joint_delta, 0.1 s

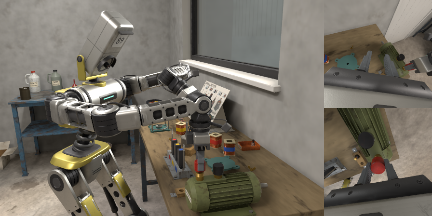R joints 91 20 -83 60 -93 97 -166, 569 -140 174, 0 0 -100, 43 -90 0, 35. L joints 104 25 -88 108 -126 87 83, 534 50 302, 78 0 -63, 0 -100 0, 34. Torso joints 370. Base. Camera 837 -955 584, -43 87 -24, 90 43 -3

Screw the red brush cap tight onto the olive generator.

R495500498501498495500466 B500500500
